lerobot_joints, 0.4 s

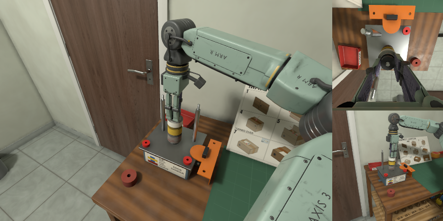R joints 35 118 -76 97 -60 99 163, 661 166 224, 0 0 -100, -100 9 0, 33. Torso joints 619. Base. Head 22 35. Camera 238 32 545, 76 30 -58, 37 -93 0
{"j1.pos": 34.9, "j2.pos": 118.5, "j3.pos": -75.8, "j4.pos": 97.1, "j5.pos": -59.5, "j6.pos": 98.8, "j7.pos": 163.3, "grip.pos": 27, "t1.pos": 618.7, "forward.pos": 0.0, "left.pos": 0.0, "turn_left.pos": 0.0, "pan.pos": 21.7, "tilt.pos": 35.4}

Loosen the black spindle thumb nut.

{"j1.pos": 33.7, "j2.pos": 114.7, "j3.pos": -72.9, "j4.pos": 97.1, "j5.pos": -62.6, "j6.pos": 102.3, "j7.pos": 137.8, "grip.pos": 20, "t1.pos": 618.7, "forward.pos": -0.1, "left.pos": 0.0, "turn_left.pos": 0.0, "pan.pos": 21.6, "tilt.pos": 35.4}
